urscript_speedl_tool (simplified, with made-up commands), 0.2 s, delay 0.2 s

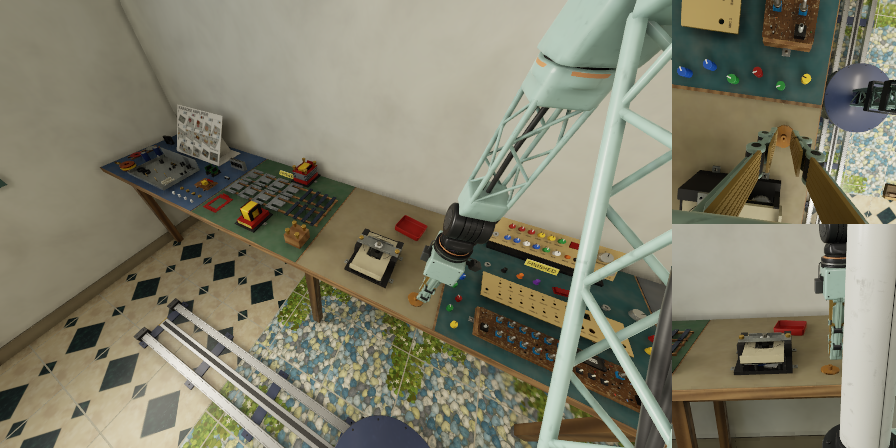R 303 712 365, -1 100 0, -48 0 -88, 26. Camera 782, 0 72 70, 100 0 0

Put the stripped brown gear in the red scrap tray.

speedl(in_tool([0.001, 0.000, 0.000, 0.00, 0.00, 0.00]), a=5)
rq_move(217)
